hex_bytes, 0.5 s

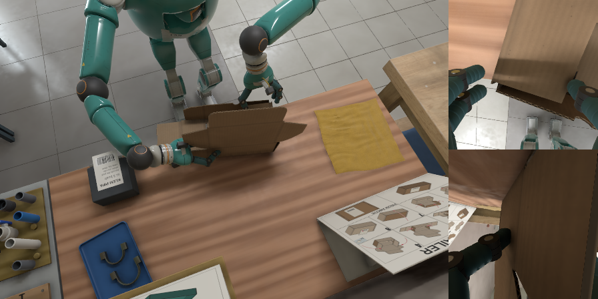R -22 806 316, 88 38 28, -36 16 92, 0, tips 0 -19 143, 12 -2 143, -12 -7 142. L 131 762 456, 22 96 -20, -92 13 -37, 86, tips 0 56 145, 12 -48 147, -12 -47 147. Base. Camera 1646, 1 93 36, 100 -1 0

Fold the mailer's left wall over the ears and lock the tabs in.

7FC80680C800800800FFF8008008008008008008008008007F78097FC8008027E86248007B6805800800800800800800800800800
